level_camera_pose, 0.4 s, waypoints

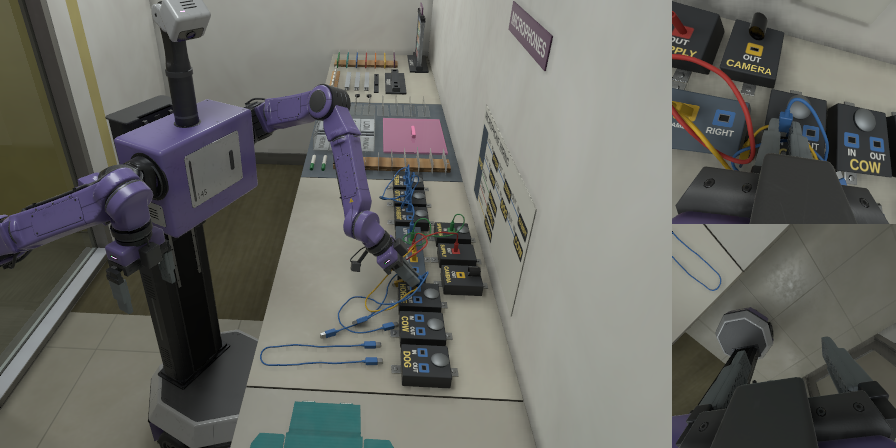R -361 661 793, 0 100 0, -53 0 -85, 94. L 200 883 1106, 66 75 -9, -7 -6 -100, 15. Base. Camera 951, 0 54 84, 100 0 0
R410665448500600500447500415094 L550721527566575491493494400015 B500500500

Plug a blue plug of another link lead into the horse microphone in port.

L545719527565575491493494400000
